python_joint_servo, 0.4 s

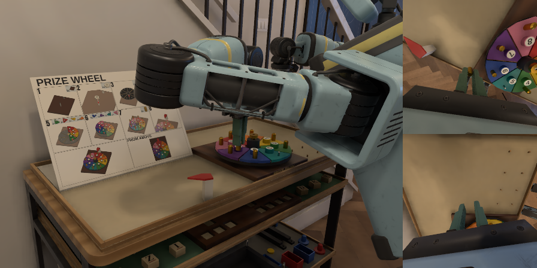R joints 129 33 -90 97 -82 94 -40, 520 -141 139, 0 0 -100, -97 -26 0, 21. L joints 135 59 -93 138 101 -91 94, 353 228 126, 0 1 -100, 26 -97 -1, 12. Torso joints 366. Base. Camera -234 851 408, 73 -61 -30, -64 -77 2
right.servo_j([2.250, 0.568, -1.574, 1.701, -1.429, 1.636, -0.697])
right.gripper.move(0.021)
left.servo_j([2.348, 1.028, -1.632, 2.406, 1.769, -1.589, 1.636])
left.gripper.move(0.012)
torso.move(0.366)
base.move(0.000, 0.000, 0.000)

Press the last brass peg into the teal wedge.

right.servo_j([2.253, 0.568, -1.572, 1.703, -1.428, 1.637, -0.695])
left.servo_j([2.325, 0.608, -1.623, 2.347, 1.762, -1.499, 1.989])
left.gripper.move(0.000)
